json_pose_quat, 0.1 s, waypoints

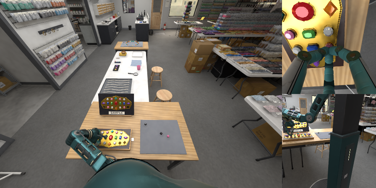R 455 198 61, 0 0 -100, -57 82 0, 0, tips 0 -7 153, 7 4 153, -7 4 154. Base. Head -19 45. Camera 107 -27 833, 67 -24 -71, -33 -94 0
{"arm": {"position": [0.455, 0.198, 0.061], "rotation": [0.001, -0.298, 0.954, 0.001], "gripper": 0.000, "thumb": [0.000, -0.007, 0.153], "index": [0.007, 0.004, 0.153], "middle": [-0.007, 0.004, 0.154]}, "base": [0.000, 0.000, 0.000], "head": [-0.339, 0.786]}

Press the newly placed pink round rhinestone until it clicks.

{"arm": {"position": [0.455, 0.198, 0.059], "thumb": [0.000, -0.002, 0.151], "index": [0.002, 0.001, 0.150], "middle": [0.000, 0.000, 0.150]}}
